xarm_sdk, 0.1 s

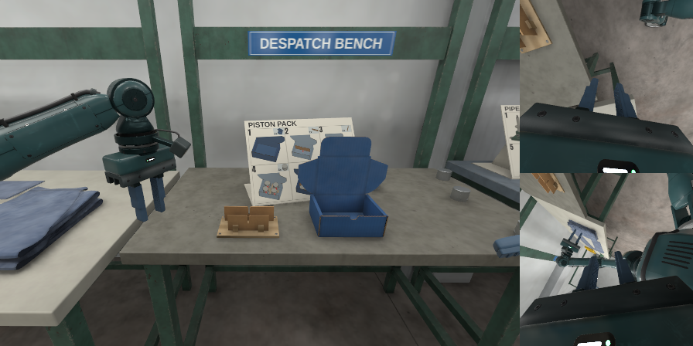R 296 -91 1100, -1 85 -52, -71 -37 -59, 30. L 416 383 985, -1 0 -100, -99 13 1, 30. Base. Head 22 21. Camera 115 35 1222, 87 34 -36, 37 -93 0
right.set_servo_cartesian([296.2, -90.8, 1100.5, -131.2, 37.9, -27.3])
right.set_gripper_position(229)
left.set_servo_cartesian([416.5, 383.0, 984.8, 179.5, -0.2, -97.3])
left.set_gripper_position(231)
base.move(0.0, 0.0, 0.0)
head.move(21.7, 21.4)

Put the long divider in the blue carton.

right.set_servo_cartesian([297.1, -91.1, 1100.3, -131.2, 37.9, -27.3])
left.set_servo_cartesian([416.8, 382.3, 984.7, 179.5, -0.1, -97.3])
base.move(10.8, -9.7, 0.8)
